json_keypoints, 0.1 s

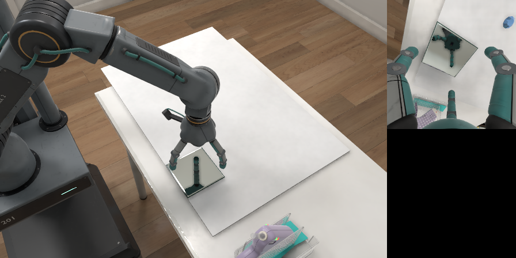R 330 466 86, 0 -1 -100, 0 100 -1, 137, tips 0 -77 147, 66 38 147, -66 38 147. Camera 766 186 840, -53 33 -78, 53 85 0
{"arm": {"points": [330.1, 467.0, 205.6, 330.0, 387.3, 86.4, 330.0, 544.3, 84.9], "thumb": [0.0, -76.8, 146.7], "index": [66.5, 38.3, 146.7], "middle": [-65.6, 38.2, 146.7]}}

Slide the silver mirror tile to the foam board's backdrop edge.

{"arm": {"points": [330.6, 467.7, 190.7, 330.6, 389.0, 70.8, 330.6, 546.1, 70.6], "thumb": [0.0, -76.9, 147.0], "index": [65.7, 38.5, 146.8], "middle": [-65.7, 38.5, 146.8]}}
